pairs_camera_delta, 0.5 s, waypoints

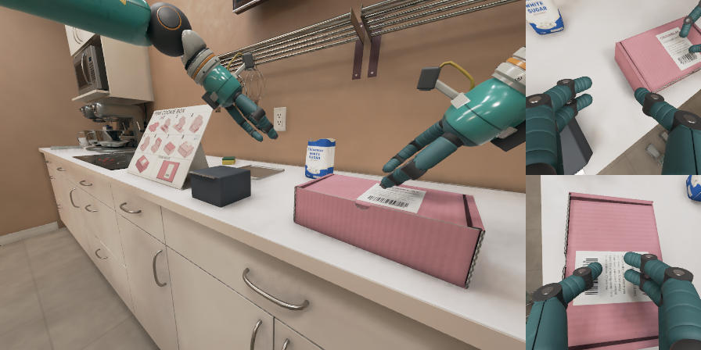R 208 -1 303, -36 59 72, 68 -36 64, 25, tips 0 -22 146, 12 20 147, -12 21 147. L 5 -91 405, 68 63 36, 30 21 -93, 50, tips 0 34 146, 12 -33 147, -12 -33 147. Base. Head 31 13. Camera 1088, 0 -97 -23

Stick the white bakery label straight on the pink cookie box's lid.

R: position x=-10 y=+25 z=-5 grip=+1 thumb thumb_x=+0 thumb_y=+0 thumb_z=+0 index index_x=+0 index_y=+0 index_z=+0 middle middle_x=+0 middle_y=+0 middle_z=+0 | L: position x=+0 y=+4 z=+1 rotation rx=-0.3 ry=-0.1 rz=+0.2 grip=-1 thumb thumb_x=+0 thumb_y=+0 thumb_z=+0 index index_x=+0 index_y=+0 index_z=+0 middle middle_x=+0 middle_y=+1 middle_z=+0 | base forward=+0 left=+0 turn_left=+0.0
